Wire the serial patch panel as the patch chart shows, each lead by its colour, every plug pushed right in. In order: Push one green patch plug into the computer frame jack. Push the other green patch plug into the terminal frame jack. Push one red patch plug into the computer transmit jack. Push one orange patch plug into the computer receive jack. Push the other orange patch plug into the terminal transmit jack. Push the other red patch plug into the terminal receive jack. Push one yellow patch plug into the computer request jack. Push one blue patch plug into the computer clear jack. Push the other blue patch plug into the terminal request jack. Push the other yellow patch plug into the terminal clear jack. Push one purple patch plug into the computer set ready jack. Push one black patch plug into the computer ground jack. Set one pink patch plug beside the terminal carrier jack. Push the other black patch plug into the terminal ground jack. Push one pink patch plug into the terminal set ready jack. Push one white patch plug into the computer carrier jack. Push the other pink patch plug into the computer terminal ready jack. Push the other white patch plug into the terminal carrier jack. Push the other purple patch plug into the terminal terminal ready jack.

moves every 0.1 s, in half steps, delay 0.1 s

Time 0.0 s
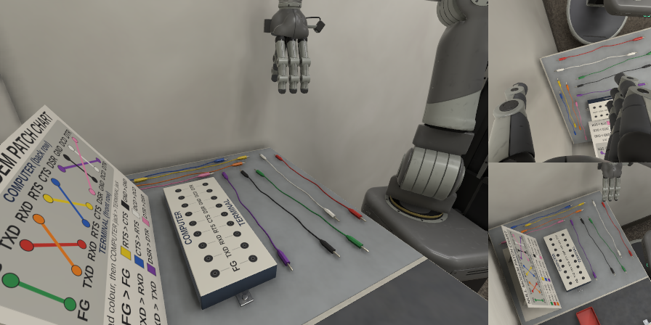C527 R529529437500600500515500401152t500408676i530590678m500590678r470590678e620482404

hold
Ri500503499r500503499
Ri500513494r500513494
Ri500521490r500521490
Ri500528482r500528482
Ri500521485r500521485
Ri500512490r500512490
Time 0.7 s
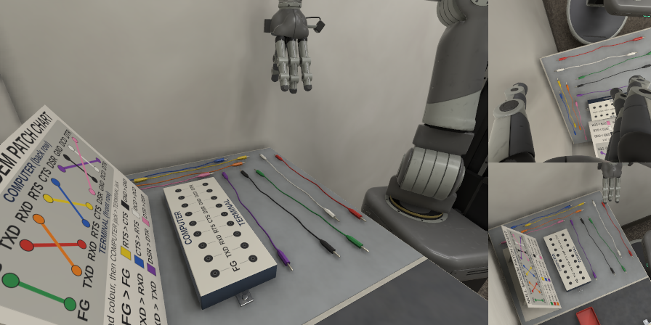C527 R529529437500600500515500401152t500407676i530614666m500590678r470614666e620482405

hold
Ri500508494r500508494
Rt500501500i500507494m500499500r500507494
R494506496500508500500t500509500m500491500
R486516486500518500500t500512500m500488500
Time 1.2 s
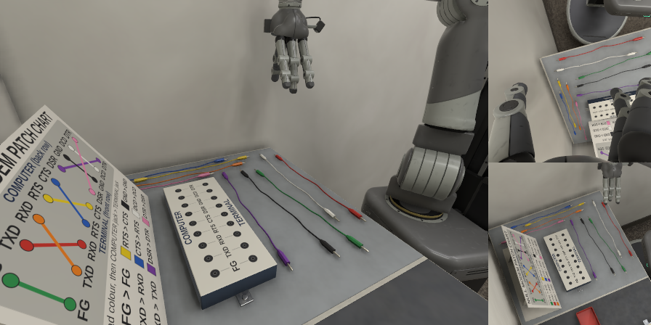C527 R529529437500600500515500401152t500407676i530622660m500590678r470622660e620482404

R476526479500532500500t500511500m500489500
R472532475498546501500t500509499m500490499
R470532473498552501500t500508499m500489499
R472530475498554501500t500507500m500489500
R473530476496554502500t500507500m500488500
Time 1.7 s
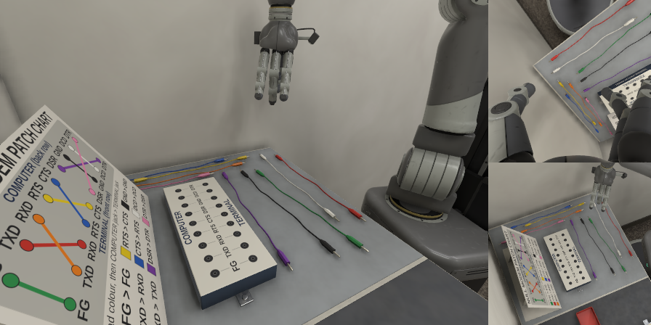C527 R522537431500600499475499403123t500424676i530624657m500570678r470624657e613481395

R474528478497554503500t500507500m500488500
R474528478499554503500t500507500m500488500
R476528478499554503500t500508500m500488500
R474528478499554503500t500508500m500488500
R474528478499554503500t500509500m500488495e482502471
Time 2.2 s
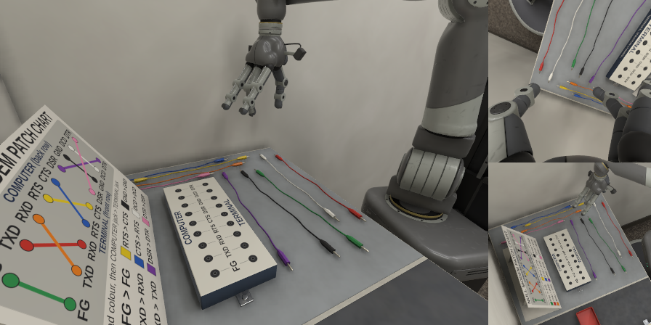C527 R515546424498600498429497430097t500433676i530624657m500553678r470624657e608481388

R472530475499554503500t500509500m500488490e477504466
R469532472499552503500t500510499m500487483e477506464
R471530477499546503500t500510499m500489486e477508464
R477526481499534503500t500510500m500489492e481508469
R486518486499520503500t500511494m500490497
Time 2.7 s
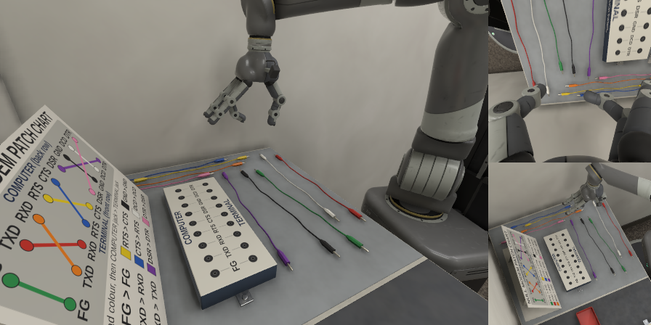C527 R507554418496600498404495472065t500445676i530624657m500534661r470624657e600483378

R493506494t500512489m500488499
Rt500512485m500494499
Rt500513486m500495500
Rt500510491m500496500
Rt500508496
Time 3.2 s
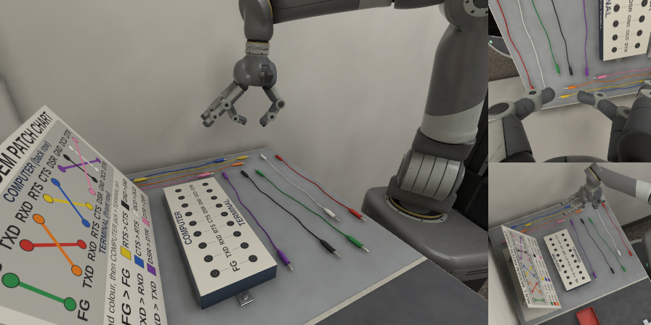C527 R506556416495600498403494477035t500464660i530624657m500522660r470624657e598484375

Rt500506499m500498500 B500500503
Rt500505500 B500500510
Rt500508501 B500500521
Rt500506500 B500500532
R499500498t500505500 B500500542
